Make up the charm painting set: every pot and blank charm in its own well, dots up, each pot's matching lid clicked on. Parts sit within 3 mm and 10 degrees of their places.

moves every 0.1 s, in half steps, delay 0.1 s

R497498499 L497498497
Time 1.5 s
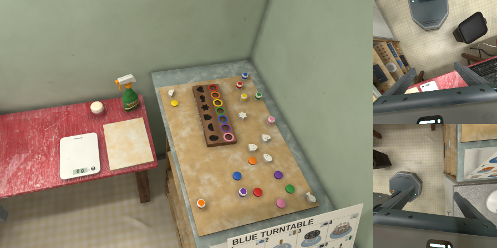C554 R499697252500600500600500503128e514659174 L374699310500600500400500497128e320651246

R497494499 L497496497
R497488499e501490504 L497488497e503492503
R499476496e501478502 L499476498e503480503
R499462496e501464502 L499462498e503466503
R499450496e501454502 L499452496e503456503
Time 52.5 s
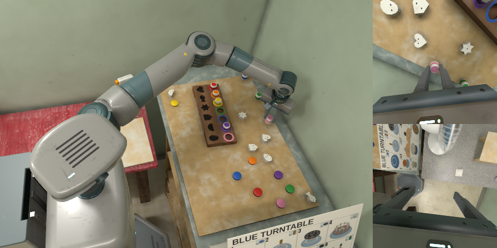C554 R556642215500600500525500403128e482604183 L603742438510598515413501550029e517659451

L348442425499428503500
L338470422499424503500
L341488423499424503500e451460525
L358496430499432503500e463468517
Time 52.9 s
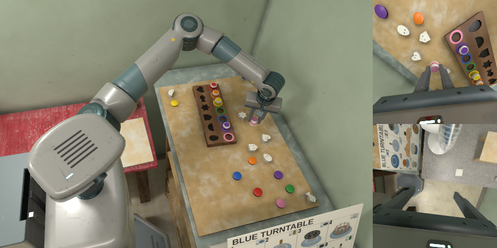C554 R556642215500600500525500403128e482604183 L577737425503598518400501510029e507649457

L378498440499442503500e469476515
L406498454499456503500e480486509
L432500468499468503500e487492506
L459500480499480503500e496496501
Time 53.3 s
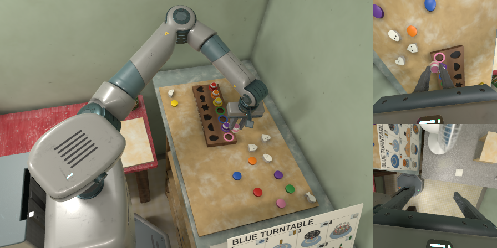C554 R556642214500600500525500403128e482604183 L563737418498598518401501486029e502646459

L478500491e498498501
L490504495
L496508499
L497508499
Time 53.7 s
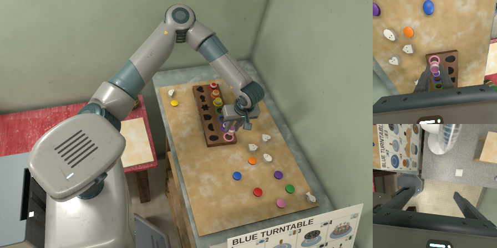C554 R556642215500600500525500403128e482604183 L561738417497598517402500482029e502646459

hold
hold
hold
L497510503
L497522503
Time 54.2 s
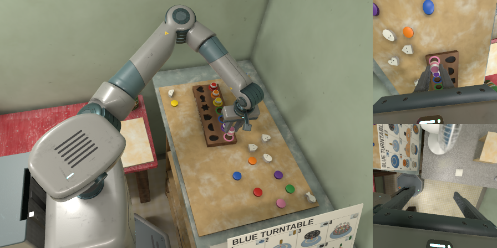C554 R556642215500600500525500403128e482604183 L561739417497598517402500482029e502646459

L497534503
L498538501
L498534501499500498500
L498528501
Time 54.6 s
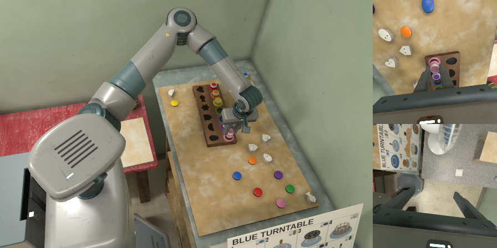C554 R556642215500600500525500403128e482604183 L561744417496598517402500482029e504649459

L496522501
L496516501
L498510501
L498504501
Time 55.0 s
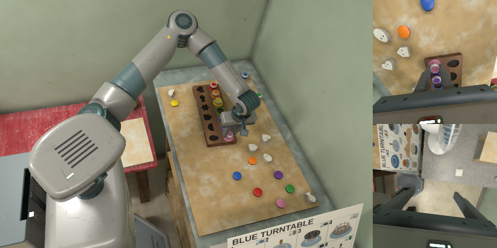C554 R556642215500600500525500403128e482604183 L560748417497598517402500482029e504651460

hold
hold
L498500501500500500510
L498498501500500500508
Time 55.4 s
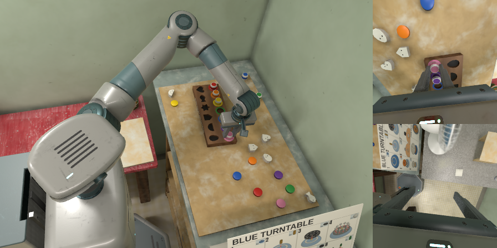C554 R556642214500600500525500403128e482604183 L560748417497598517402500482037e504651460

L498492501496500499500
L498482501489500498500
L498470501482500496500
L498464501477500495500
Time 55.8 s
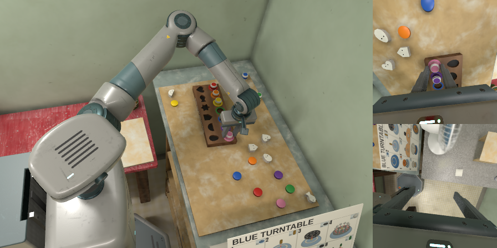C554 R556642214500600500525500403128e482604183 L560746417498599512402500482037e501652462

L498464501477500495500e458500527
L499470503480500496500e465498520
L504468507487496498500e477494512
L513468519491492499500
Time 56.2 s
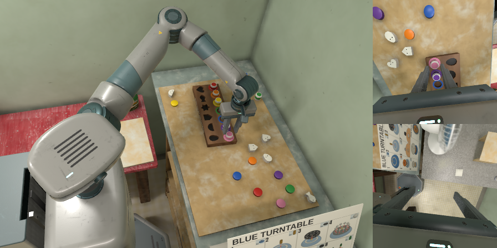C554 R555642215500600500525500403128e482604183 L561741418500600501402500482037e494651466

L533472548493480498500
L556480583490466497500
L577490615488452496500
L594496639485442493511
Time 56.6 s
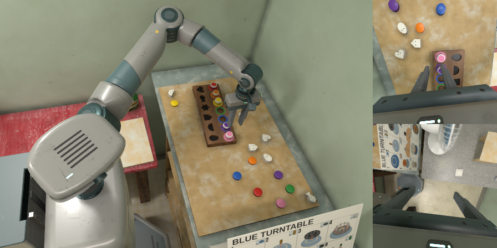C554 R556642214500600500525500403128e482604183 L571737431502600494408499462037e492653467

L602498651486438490500e516528499
L605498654486436490500e528528490
L605496652490438489500e542528481
L600496644489440487500e551530476
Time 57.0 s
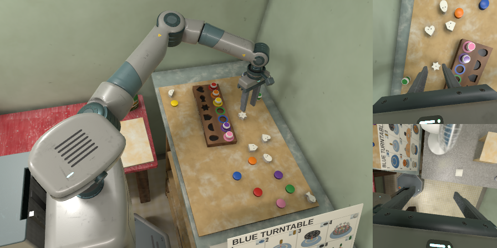C554 R556642215500600500525500403128e482604183 L586737454509599488424499435048e496658467

L590496628494446487500e555532471
L575498610495454487500e555530471
L557504582499466490500
L541512558499474492500
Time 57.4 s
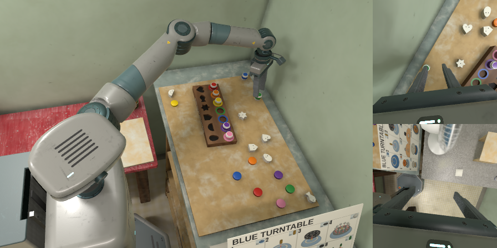C554 R556642215500600500525500403128e482604183 L601737474519597487446499416048e505663462

L524526534
L512540517501492497500
L503540508
L499532503
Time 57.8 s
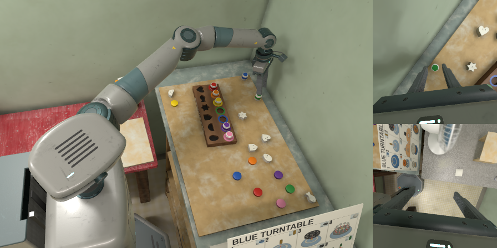C554 R556642215500600500525500403128e482604183 L603743478521597488451500413048e508667460

hold
L497506499
hold
hold
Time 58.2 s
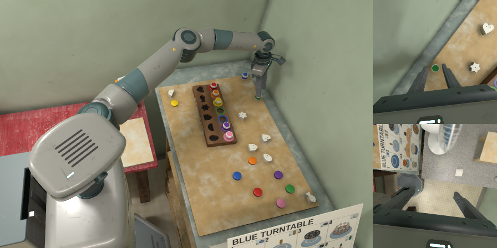C554 R556642215500600500525500403128e482604183 L603745478521597489451500413048e508668461

hold
L497508499
L497518499
L497530499
L497534499
